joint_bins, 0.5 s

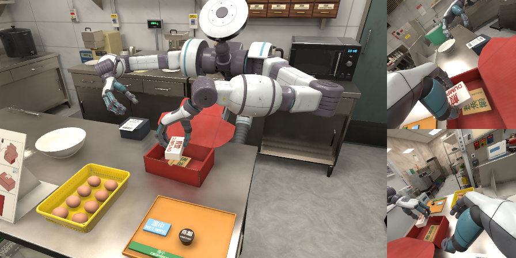R joints 47 82 -3 122 109 -44 45, 634 -287 1025, -4 81 -59, 100 2 -3, 72, tips 22 12 153, 30 105 154, 5 104 155. L joints 124 40 -82 102 100 -61 -15, 729 2 948, 0 0 -100, -26 97 0, 53, tips 22 -21 154, 30 -94 155, 6 -94 155. Torso joints 305. Base. Camera 1443 409 1464, -79 -37 -49, -41 91 -2

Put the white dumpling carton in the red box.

129 128 128 128 128 128 128 154 128 128 128 128 128 128 128 128 128 112 124 126 131 140 126 80 80 128 128 128 128 128 128 128 128 128 127 128 128 128
